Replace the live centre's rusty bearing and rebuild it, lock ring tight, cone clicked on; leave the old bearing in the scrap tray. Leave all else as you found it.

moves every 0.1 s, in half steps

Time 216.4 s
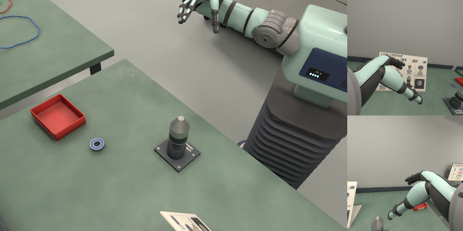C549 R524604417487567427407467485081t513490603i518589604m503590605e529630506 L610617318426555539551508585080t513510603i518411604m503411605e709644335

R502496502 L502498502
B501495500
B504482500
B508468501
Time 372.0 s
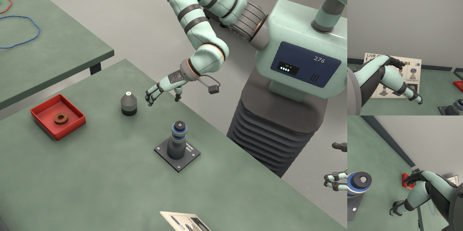C549 R504658399484598513405488470074t512496604i520582605m505583605e505591468 L586617323426555539551508586080t513510603i518411604m503411605e685644341

R473506550514442510500
R473506550514442510500
R470506548514442508500
R470506546516442507500
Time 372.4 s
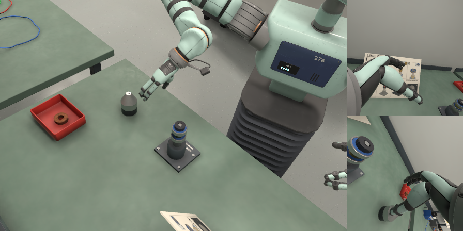C549 R496660411470595512433488427074t512496604i520582605m505583605e503605493 L586617324426555539551508585080t513510603i518411604m503411605e685644341

R470506548516442509500
R470506548514442510500e536568597
R473510550514442510500
R474526545514444508500
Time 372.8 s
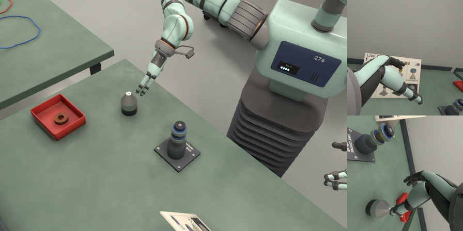C549 R489662420461592508466493406074t512496604i520582605m505583605e511620515 L586617324426555539551508585080t513510603i518411604m503411605e685644341

R475548541514450508500
R483554528509466506500e521498525
R494546511505484503500e502478500
R500528502e495480493
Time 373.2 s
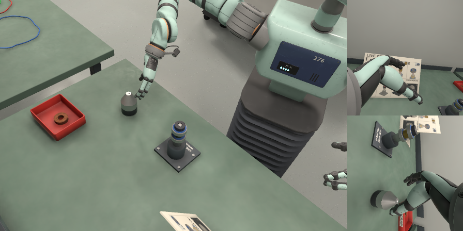C549 R484674427455589501498500400074t512496604i520582605m505583605e515622521 L586617324426555539551508586080t513510603i518411604m503411605e685644341

R502510502500500500500e494482491
hold
hold
hold
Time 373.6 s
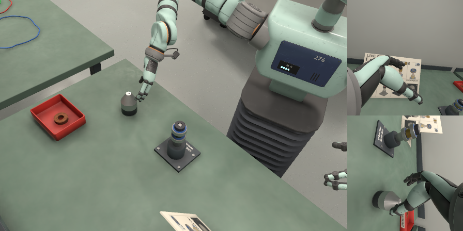C549 R484675427455589501497500400074t512496604i520582605m505583605e515620521 L586617324426555539551508586080t513510603i518411604m503411605e685644341

hold
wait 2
R504496501
hold
R504496499
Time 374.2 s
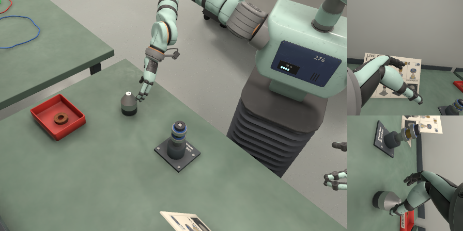C549 R484675427455589501498500400074t512496604i520582605m505583605e515620520 L586617324426555539551508586080t513510603i518411604m503411605e685644341

hold
hold
R500500502m500499500
R492514501
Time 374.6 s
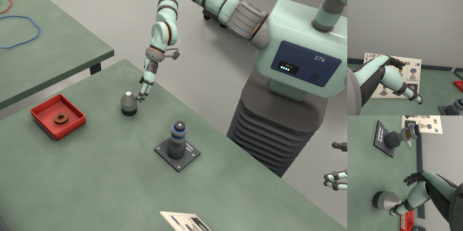C549 R484676427455589501498500400074t512496604i520582605m505583605e515620520 L586617324426555539551508586080t513510603i518411604m503411605e685644341

R482532501e486480478
R476544502e482470471
R474550501e477474464
R476546500e477484466
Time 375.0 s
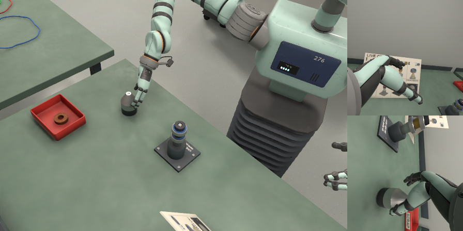C549 R479686427455589501498500400073t512496604i520582605m505582605e511615515 L586617324426555539551508586080t513510603i518411604m503411605e685644341

R480538504e480488467
R484532503e483492473
R488524502e485494474
R496512501
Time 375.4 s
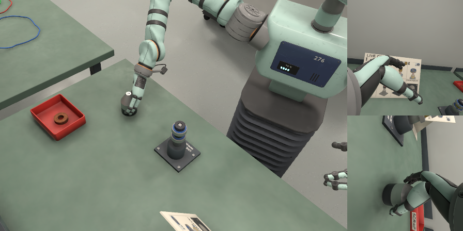C549 R475694427455589501498500400073t512496604i520582605m505582605e508613509 L586617324426555539551508586080t513510603i518411604m503411605e685644341

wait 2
R502496502
hold
Rt500503500i500495500m500497500
Rt500509500i500490500m500491500
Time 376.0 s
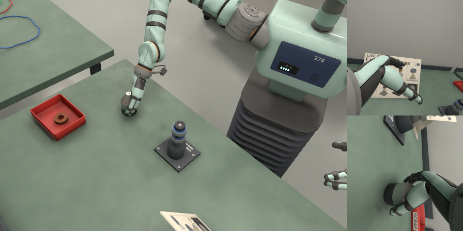C549 R475694427455589501498500400071t512497604i520581605m505581605e508613509 L586617324426555539551508586080t513510603i518411604m503411605e685644341

Rt500512500i500486500m500488500
Rt500512500i500487500m500488500
Rt500499500i500494500m500488500
Rt501508500i499496500m500498500
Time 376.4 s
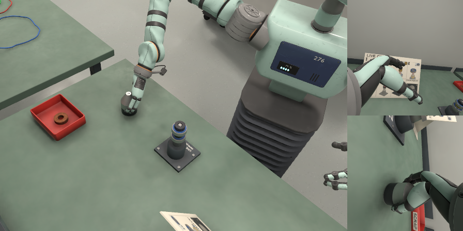C549 R475694427455589501498500400053t512503604i521569605m505569606e508613509 L586617324426555539551508586080t513510603i518411604m503411605e685644341

Rt502526497i498489499m500492498
Rt503542491i498482497m500486496
Rt503545488i498479496m500483495
Rt503545487i498477495m500480494
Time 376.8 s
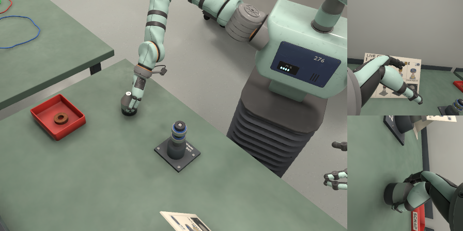C549 R475694427455589501497500400050t513506605i520569605m505569605e508613509 L586617324426555539551508586080t513510603i518411604m503411605e685644341

hold
hold
Rm499480494
R502492500
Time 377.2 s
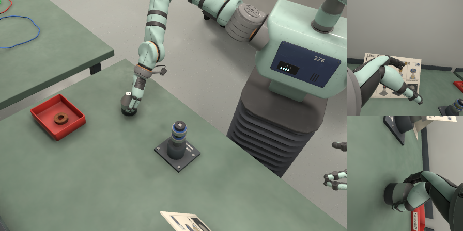C549 R475694427455589501497500400050t513506605i520568605m505569605e508613509 L586617324426555539551508586080t513510603i518411604m503411605e685644341

R502474500500496500500
R504450499500492500500
R511422496498488500500
R520400488498484502500
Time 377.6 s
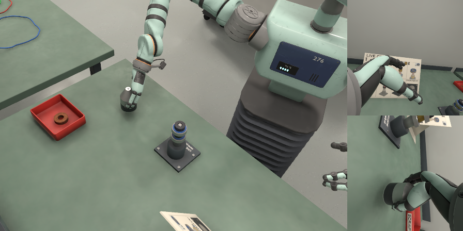C549 R475686426455589499503500400050t513506605i520569605m505569605e511611513 L585617324426555539551508586080t513510603i518411604m503411605e685644341

R532400474500480502500
R543410459500478500500
R551426448500478500500e487502482
R558440441500480500500e476504470
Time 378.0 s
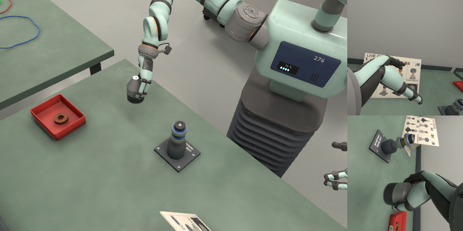C549 R483667418455589492518500402050t513506605i520569605m505569605e512610513 L586617324426555539551508586080t513510603i518411604m503411605e685644341

R564448437500480500500e472498458
R568452437500478500500
R569454434498478500500
R567456435498480500500
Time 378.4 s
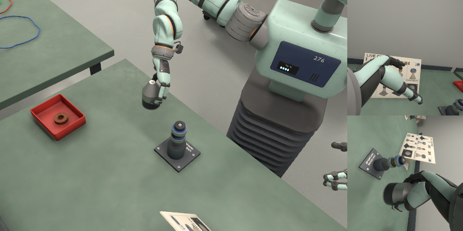C549 R497658403457589485534500406050t513506605i520569605m505569605e506609504 L586617324426555539551508586080t513510603i518411604m503411605e685644341

R567456435498480500500
R567456435500480500500
R566460437500480500500
R561468442498480500500
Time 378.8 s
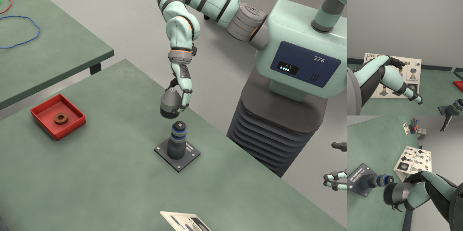C549 R511650388460589479548501412050t513506605i520569605m505569605e501606488 L586617324426555539551508586080t513510603i518411604m503411605e685644341

R542494462498486500500t502544486
R521514484
R510514498
hold
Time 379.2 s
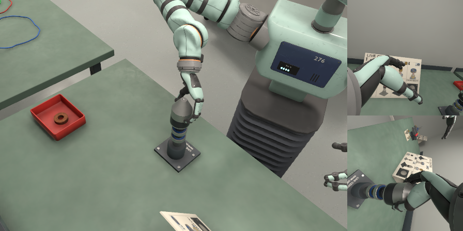C549 R517652382461589476553500415050t513506605i520569605m505569605e499606482 L586617323426555539551508586080t513510603i518411604m503411605e685644341

hold
hold
R504510501502500498500
R504528501
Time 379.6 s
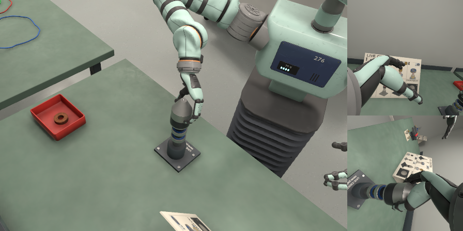C549 R517653382462589476553500415050t513506605i520569605m505569605e499606481 L586617324426555539551508586080t513510603i518411604m503411605e685644341

R503538504502498498500
R503540504e498504488
R505540503500500500500
R505538503
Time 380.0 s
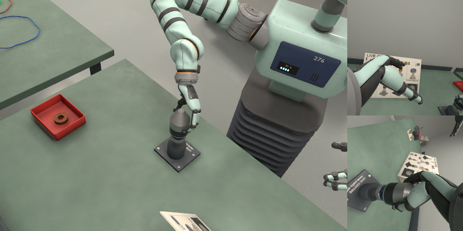C549 R517664382464590477554500416050t513507605i520569605m505569605e498608480 L586617324426555539551508586080t513510603i518411604m503411605e685644341

R505532503
R503522504
R503516504
R502510502
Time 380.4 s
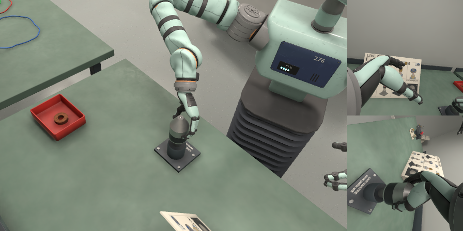C549 R517671382464590477553500415050t513507605i520569605m505569605e498610478 L586617324426555539551508586080t513510603i518411604m503411605e685644341

R502508502
R500514502
R500518502
R498522502
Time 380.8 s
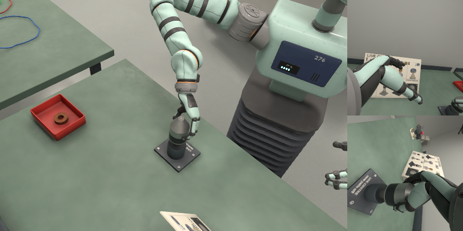C549 R518672383463590476553499415050t509506604i519568605m504569605e497611478 L586617324426555539551508586080t513510603i518411604m503411605e685644341

R498522502
hold
R496518501
hold
hold
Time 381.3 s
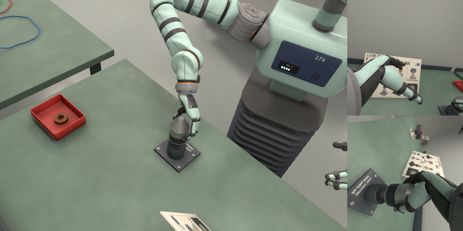C549 R518672383463590476553499415050t508506604i519567605m504569605e497611478 L586617324426555539551508586080t513510603i518411604m503411605e685644341

R496512501
R496504501
R496500503
R496496503
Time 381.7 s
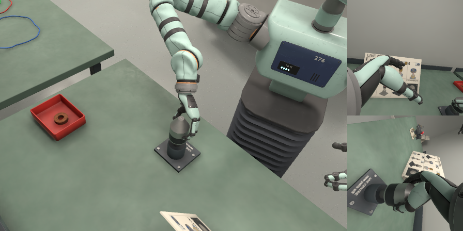C549 R518672382463590477553500415050t509506604i520568605m504569605e497611478 L586617323426555539551508586080t513510603i518411604m503411605e685644341

R498490502
R498488502
R500488502
hold
hold
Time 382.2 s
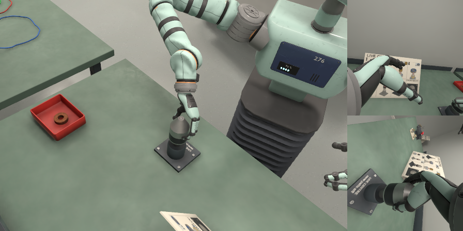C549 R517671382464590477554500416050t511506604i521568605m505569605e497610478 L586617323426555539551508586080t513510603i518411604m503411605e685644341

R500494502t501523497i498488499m500489498
R500496502t500499500i500499500m500499500
R500496502i500501500m500501500
R500498502t500499500i500501500m500501500
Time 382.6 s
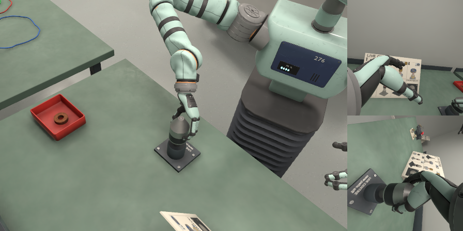C549 R517671382464590477554500416054t511504604i521570605m505571605e497610478 L586617324426555539551508586080t513510603i518411604m503411605e685644341

R500500502t500499500i500502500m500502500
R501498504t500498500i500502500m500502500
R507482507t501494500i499508500m500508500
R516464511t501491500i499513500m500512500
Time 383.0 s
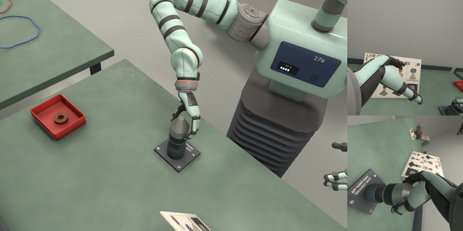C549 R518669383463590477553500415065t512499604i521576605m505577606e498610479 L586617324426555539551508586080t513510603i518411604m503411605e685644341

R523448514t501490500i499512500m500514500
R528438517t501495500m500508500
R531436523m500502500
R533438526
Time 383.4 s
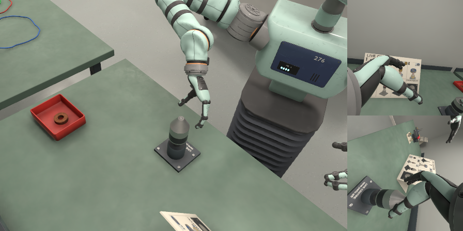C549 R524656387463590477553500415081t513492604i520586605m505586606e499607483 L586617324426555539551508586080t513510603i518411604m503411605e685644341

R534440532t500501500
R535444536
R530456531
R520470523
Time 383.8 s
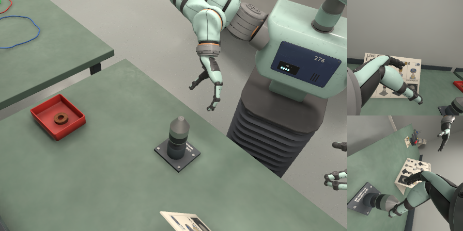C549 R531646394463590477553500415080t513493604i520586605m505586606e501604489 L586617324426555539551508586080t513510603i518411604m503411605e685644341

R510484512
R505492503
hold
hold
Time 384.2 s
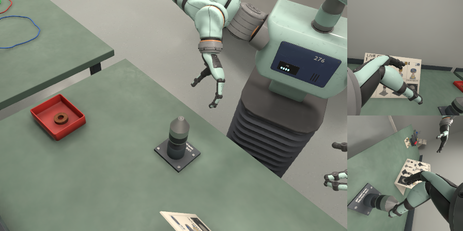C549 R531645395463590477553500415080t513493604i520586605m505586606e502604489 L586617324426555539551508586080t513510603i518411604m503411605e685644341

hold
hold
hold
hold
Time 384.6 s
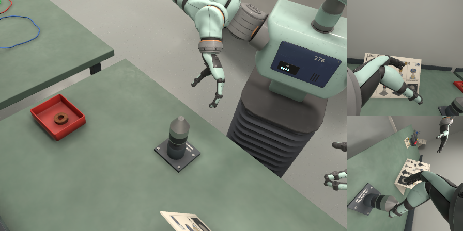C549 R531645395463590477553500415080t513493604i520586605m505586606e502604489 L586617324426555539551508586080t513510603i518411604m503411605e685644341

hold
hold
hold
hold
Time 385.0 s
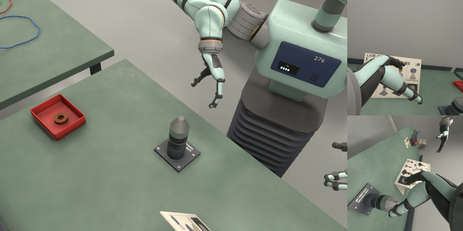C549 R531645395463590477553500415080t513493604i520586605m505586606e502604489 L586617324426555539551508586080t513510603i518411604m503411605e685644341

done
